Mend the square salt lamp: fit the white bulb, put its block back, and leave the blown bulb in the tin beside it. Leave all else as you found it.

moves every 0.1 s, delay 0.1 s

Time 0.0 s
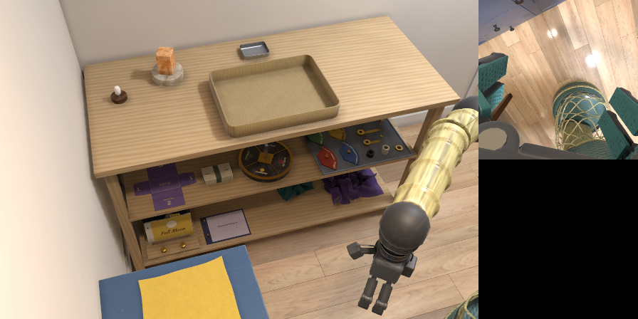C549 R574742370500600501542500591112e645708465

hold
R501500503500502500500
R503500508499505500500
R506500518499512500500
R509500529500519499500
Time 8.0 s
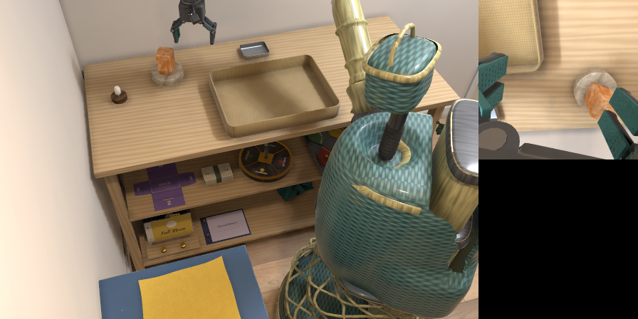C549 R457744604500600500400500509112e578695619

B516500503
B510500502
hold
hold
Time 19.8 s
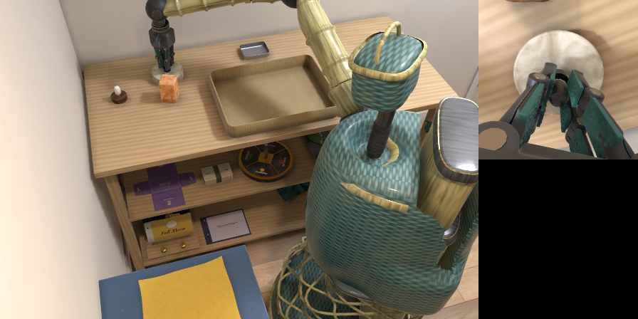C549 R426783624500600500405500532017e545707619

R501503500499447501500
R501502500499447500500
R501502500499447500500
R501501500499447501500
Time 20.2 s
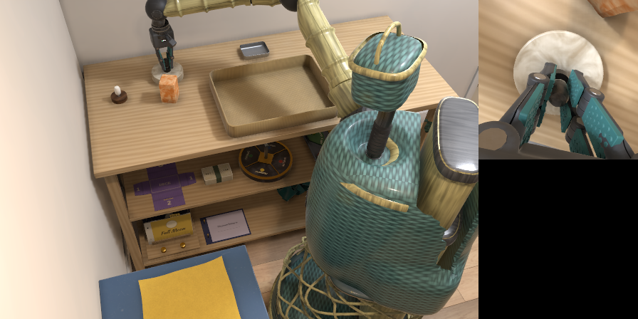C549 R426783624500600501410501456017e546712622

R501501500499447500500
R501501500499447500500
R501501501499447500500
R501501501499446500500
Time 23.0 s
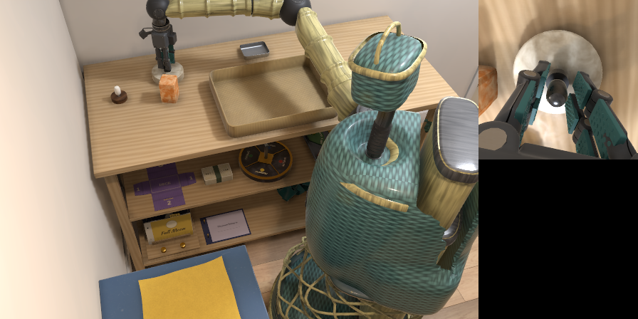C549 R427783624500600500526500597032e547731630

R500499499500521500500
R500499499500534500500
R500498499500545500500
R500498499500550500500
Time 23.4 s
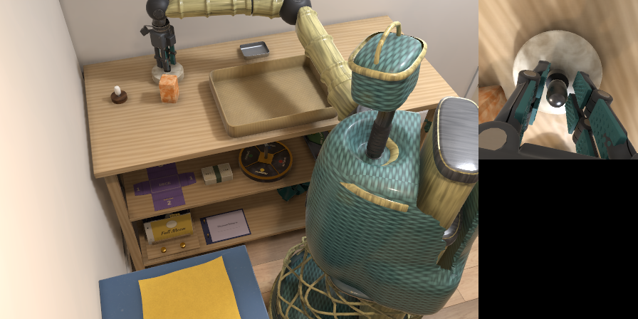C549 R427783624500600500561500580032e547730629

R500498500500552500500
R500499500500552500500
R500499499500551500500
R500499499500551499500
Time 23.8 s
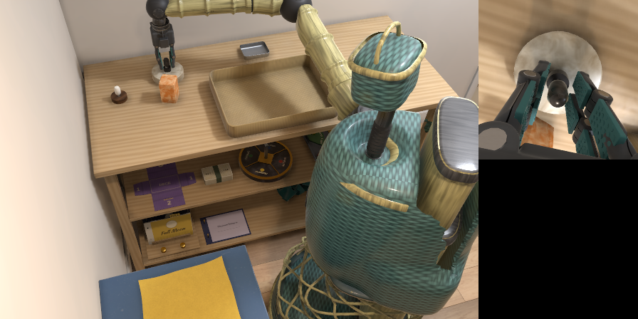C549 R427783624500600500599500514032e547727629

R500499499500551499500
R500499499500552500500e500496499
R500499499500552500500
R500500499500552500500
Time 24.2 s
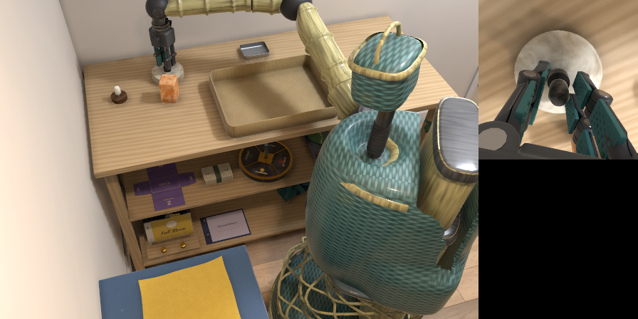C549 R427782624500600500580500441032e547725628

R500500499501551500500
R501499499501552500500
R500498499500552500500
R500500500500551500500
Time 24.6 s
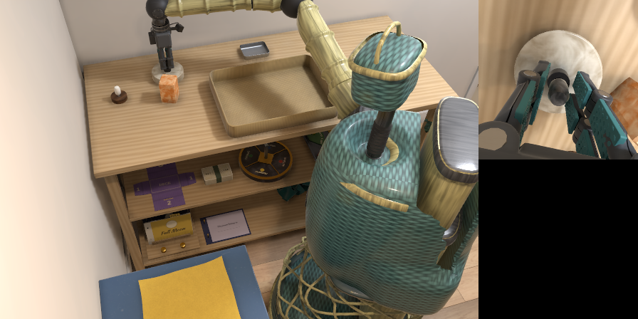C549 R427782624500600500515500401032e547722627

R500500500500551500500
R500499499500550500500
R500499499500541500500
R500499499500530500500e499498499
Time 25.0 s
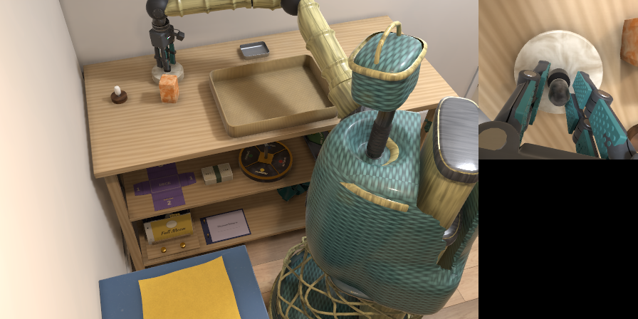C549 R426783624500600500444500417032e547718625

R500499499500517500500
hold
hold
R501499500500499500481
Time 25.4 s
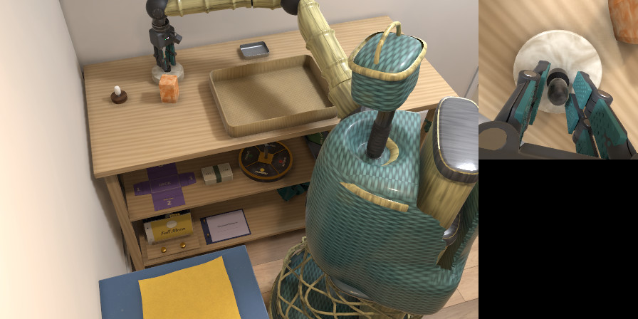C549 R426783624499600500428499431032e547718625

hold
hold
R500500499
R500500499500498500500
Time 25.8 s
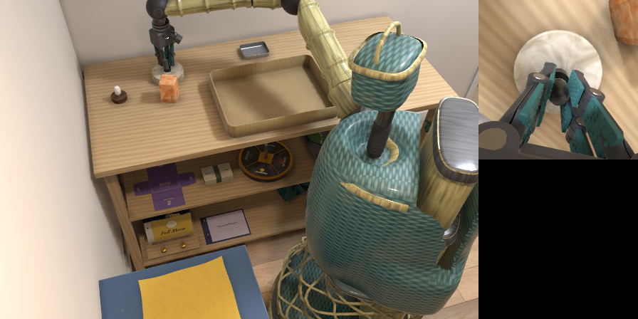C549 R427782624500600500428499430018e547718625

R500501499500489500500
R500501499500477500500
R500502499500463500500
R500502500500453500500
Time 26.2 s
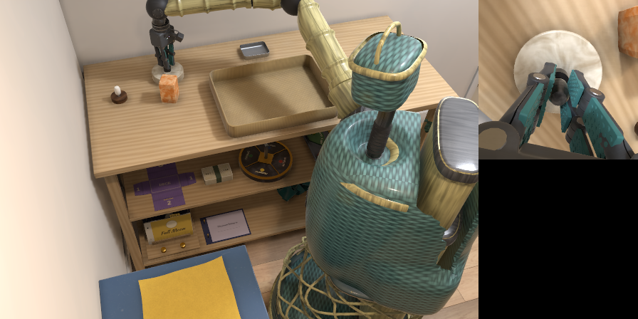C549 R426782624500600500447500415018e547718625

R500502500500449500500
R500502500500448500500
R500502500500448500500
R500502500500447501500
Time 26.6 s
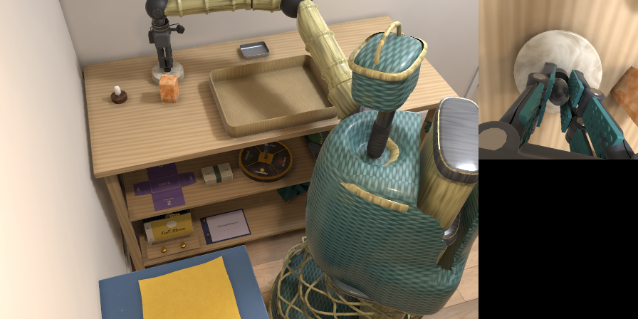C549 R426782624500600500520500402018e547721626

R500502500500447501500
R500501500500448500500
R500501500500448500500
R500501500500448501500
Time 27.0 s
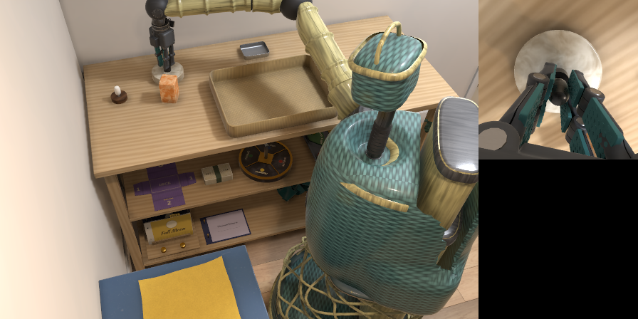C549 R426782624500600500583500444018e547724627

R500501500500448500500
R500501501500448500500
R500501501499447500500
R500501501499448500500e500510503
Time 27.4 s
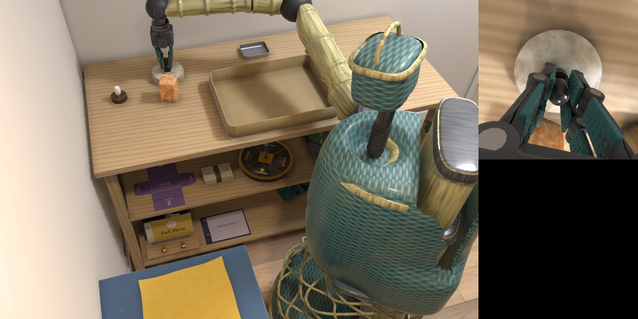C549 R427782624500600500598500519018e547727628

R500501501500448501500
R500501501500448501500
R500501501500451500500
R499501500500460500500
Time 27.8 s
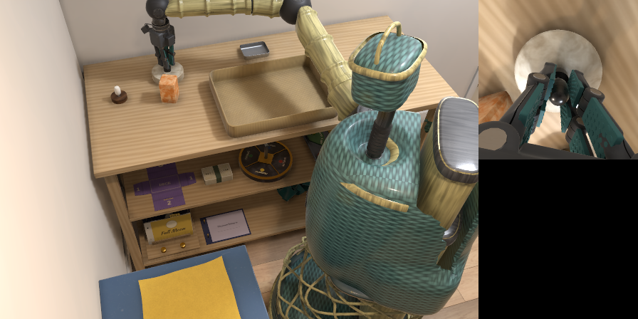C549 R427782624500600500557500582018e547730629

R499501500500472500500
R500501500500485500500
hold
hold
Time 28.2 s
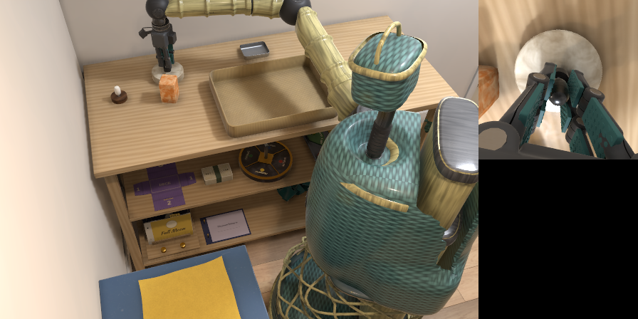C549 R427782624500600500527500596018e547731629

R500501501500500500513
hold
R500501500
hold
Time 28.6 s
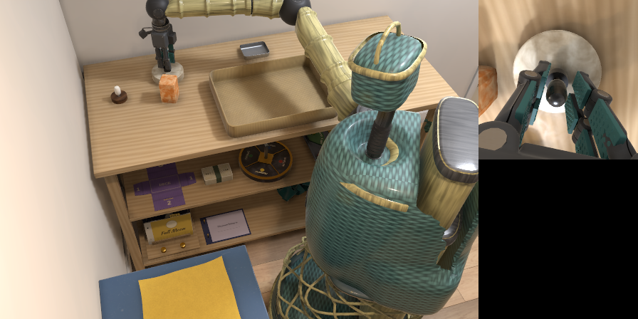C549 R427783624500600500526500597031e547731629

hold
R500499499500508500500
R500499499500519500500
R500498499500533500500
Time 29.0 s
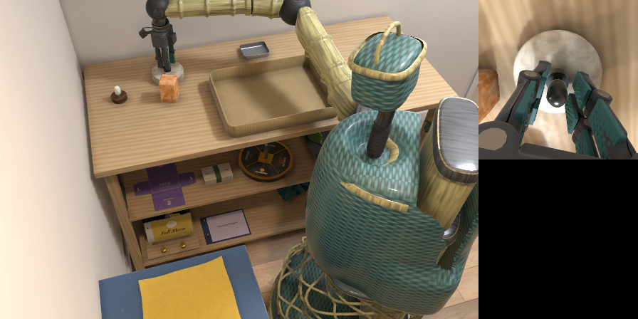C549 R427783624500600500534500594031e547731629

R500498499500544500500
R500498499500550500500
R500499500500551500500
R500499500500552500500e500496499
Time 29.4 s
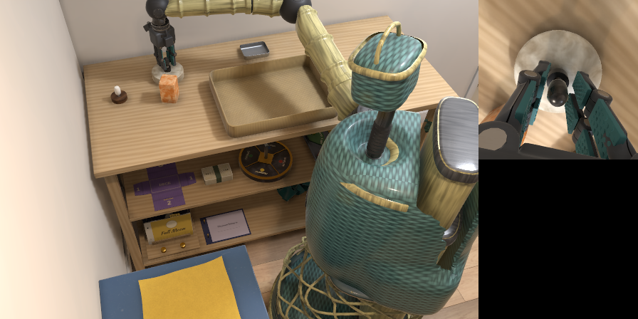C549 R427782624500600500585500552031e547729629

R500499499500552500500
R500499499500551500500
R500499499500551500500
R500499499500552500500
